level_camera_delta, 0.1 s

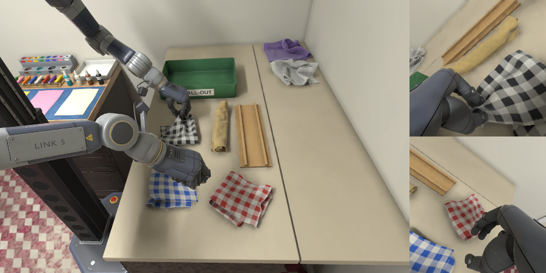R -76 514 384, -1 99 10, 100 1 2, 32, tips 15 23 125, 24 70 126, 6 70 125, -10 41 66, -22 40 59. L -132 607 748, 1 100 0, -100 1 8, 0, tips 14 -34 125, 23 -48 125, 6 -50 125, -10 -43 56, -22 -42 51. Base. Camera 641, -5 70 72, 100 7 0

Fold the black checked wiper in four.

R500500500500500500499t500499499i500500500m500501500r500500500l500500500 L498496497499498500499t503480494i499507497m499508496r499500500l500500500
